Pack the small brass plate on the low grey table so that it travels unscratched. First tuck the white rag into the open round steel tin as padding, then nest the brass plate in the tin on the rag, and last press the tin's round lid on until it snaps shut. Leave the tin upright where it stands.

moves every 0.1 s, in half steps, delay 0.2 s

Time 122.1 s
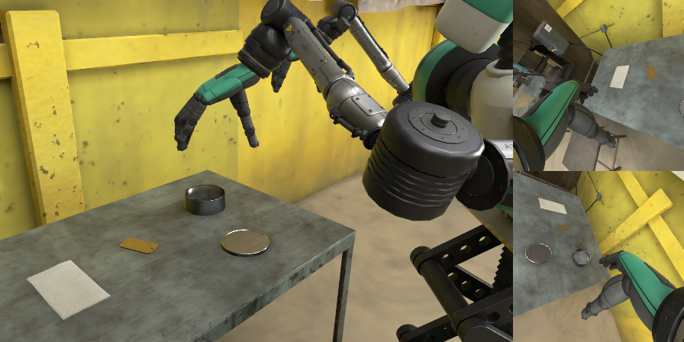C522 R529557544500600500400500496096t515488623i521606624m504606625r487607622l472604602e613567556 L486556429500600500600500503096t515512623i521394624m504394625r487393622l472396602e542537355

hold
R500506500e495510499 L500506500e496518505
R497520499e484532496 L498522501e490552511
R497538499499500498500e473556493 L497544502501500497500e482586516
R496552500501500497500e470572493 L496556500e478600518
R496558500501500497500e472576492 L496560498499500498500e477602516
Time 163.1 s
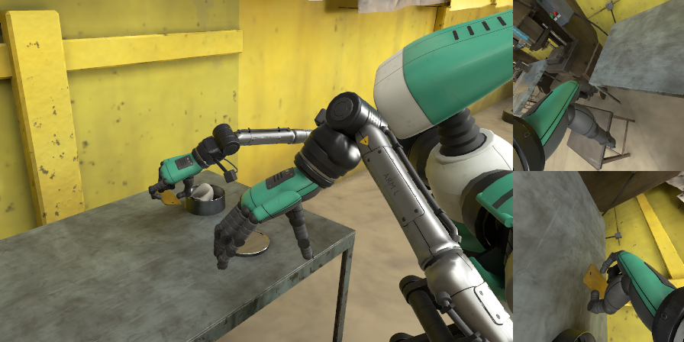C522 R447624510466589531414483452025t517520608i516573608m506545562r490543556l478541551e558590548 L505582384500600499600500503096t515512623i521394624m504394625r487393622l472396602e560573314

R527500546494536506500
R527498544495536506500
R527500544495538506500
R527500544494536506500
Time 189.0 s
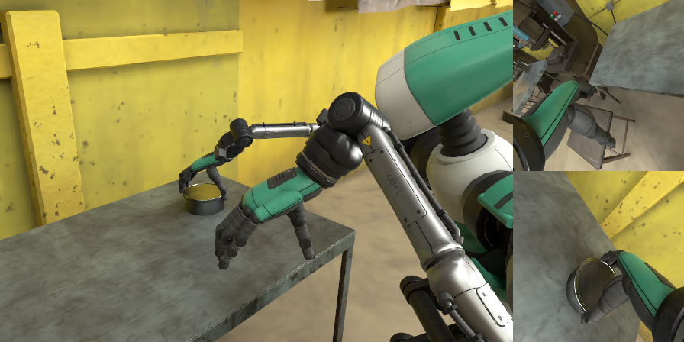C522 R465634538498600504404497529096t514482619i521613620m503614620r487611620l472606601e571588555 L506582383499600499600501503096t515512623i521394624m504394625r487393622l472396602e560573314

hold
R501526502r501490503
R501526502
R501526502t500528505i499486504m501492502r500494502
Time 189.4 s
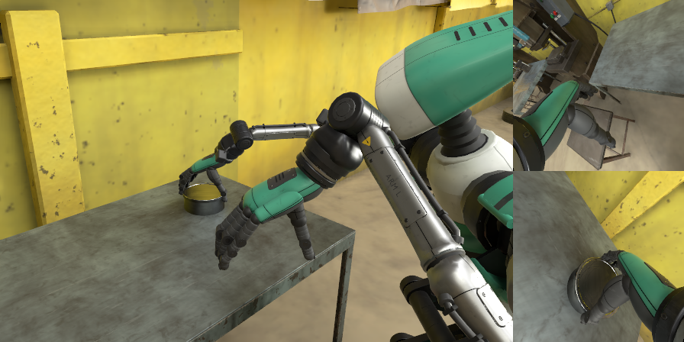C522 R466635538498600504404497529096t515482619i521613620m503614620r487611620l472606601e571588555 L506582383499600499600501503096t515512623i521394624m504394625r487393622l472396602e560573314

R501526502
R499528503
hold
R499528503
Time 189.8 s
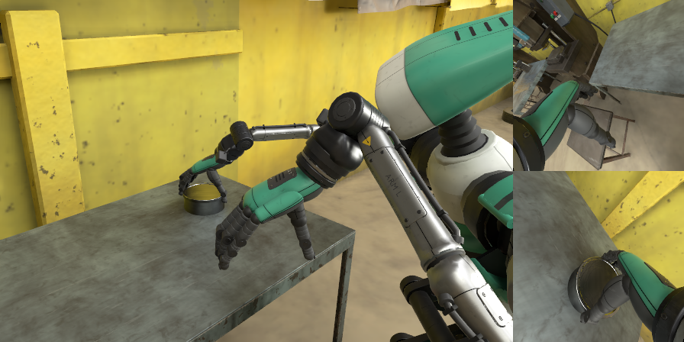C522 R466635538498600504404497529096t516483620i522613619m503614620r487612620l472606601e571588555 L506582383499600499600501503096t515512623i521394624m504394625r487393622l472396602e560573314

hold
R499528504
R499530504
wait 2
R497506503500500500500t499513503i500492503m500496501r501496501
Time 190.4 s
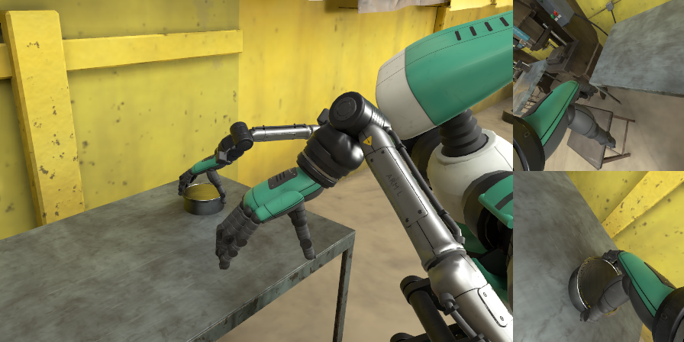C522 R466636538498600504404497529096t517484620i521614619m503615620r486613619l472606601e571589555 L506582383499600500600501503096t515512623i521394624m504394625r487393622l472396602e560573314

Rt500499500i500499500m500499500r500499500
R496508501t500499499i500500499m500500499r500501500l500501499
Rt499498499i500500499m500501499r500501499l500502499
R500506500500500500500t499499499i500502499m500502499r500502499l500504497
Rt499498499i500502499m500502498r500502498l500504497
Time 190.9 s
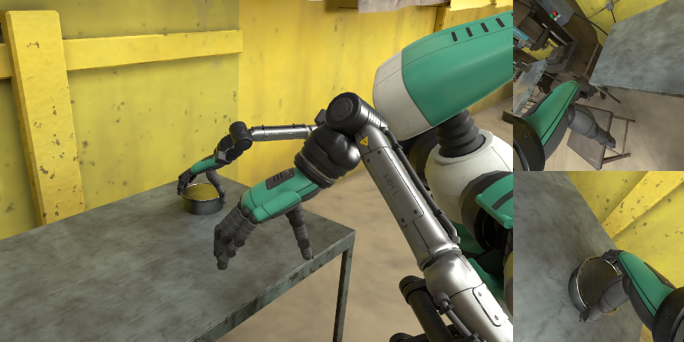C522 R465636538498600504404497529096t518482620i522616617m503616619r486614618l472606601e571589555 L505582384500600499600501503096t515512623i521394624m504394625r487393622l472396602e560573314

Rt500490494i500509494m501508494r501510492l500509493
Rt499487491i499509493m501507495l499513489
Rt498488489i499506495r501507494l498511490
Rt496494492i499500500l498507494
